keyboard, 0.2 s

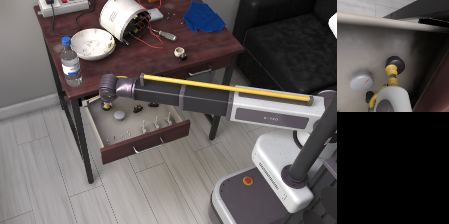R -186 1133 982, -14 94 30, -67 -32 67, 0. Camera 1155, 5 76 65, 100 -6 0

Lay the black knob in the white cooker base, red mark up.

> d8 r26 s16 q1
